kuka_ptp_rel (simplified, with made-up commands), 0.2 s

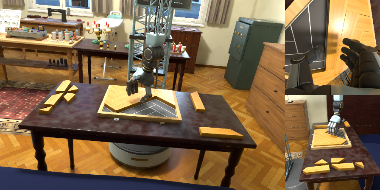R joints -3 74 -2 107 135 -15 -1, 550 -50 75, -19 -22 -96, -62 -72 29, 57, tips 0 -41 176, 30 39 178, 0 39 178, -30 39 178. Torso joints 828. Camera 1653 -26 612, -90 0 -43, -4 100 8

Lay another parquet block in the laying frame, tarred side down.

PTP_REL {A1 -4.69, A2 -1.12, A3 -0.84, A4 0.43, A5 -3.65, A6 1.79, A7 -3.09}
GRIP(58.6)
SET_index({index_x 0.0, index_y 0.9, index_z 0.0})
SET_middle({middle_x 0.0, middle_y 0.9, middle_z 0.0})
